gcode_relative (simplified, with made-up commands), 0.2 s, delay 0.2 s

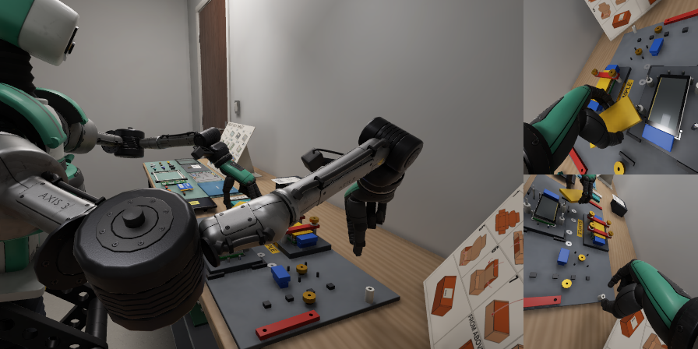R 584 -302 149, 2 0 -100, 50 87 1, 14, tips 15 26 124, 15 67 125, 6 44 74, -10 40 66, -21 39 60. L 510 94 97, 0 1 -100, -77 64 1, 53, tips 15 -12 124, 24 -80 125, 6 -80 125, -10 -43 56, -22 -42 51. Base. Camera 213 -714 400, 40 89 -23, 91 -41 1

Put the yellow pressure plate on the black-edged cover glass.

T1 G91 G1 X0.0 Y0.0 Z0.0 A0.0 B0.0 C0.0 S14.5
T2 G91 G1 X-23.8 Y-30.0 Z3.1 A-0.1 B-0.2 C12.9 S38.2
